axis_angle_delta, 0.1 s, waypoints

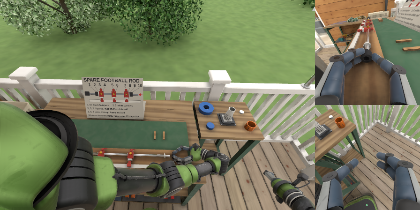R 500 -330 185, 68 -22 -70, -31 -95 0, 42, tips 0 -30 145, 12 29 147, -12 29 146. L 449 110 53, -48 85 -20, 87 44 -22, 18, tips 0 17 145, 12 -15 146, -12 -20 147. Base. Head 29 47. Camera 102 37 837, 60 33 -73, 48 -88 0

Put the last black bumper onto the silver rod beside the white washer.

right position: 0.0 0.0 0.0; rotation: 0.51 0.55 0.66 0.6; gripper: 4.3; thumb: 0.0 0.0 0.0; index: 0.0 0.0 0.1; middle: 0.0 0.0 0.0
left position: -0.1 0.4 -0.2; rotation: -0.90 -0.37 -0.23 0.8; gripper: 0.3; thumb: 0.0 -1.1 -0.4; index: 0.0 0.8 -0.3; middle: 0.0 1.2 -0.4
base: 0.0 0.0 0.0
head: -0.4 0.3
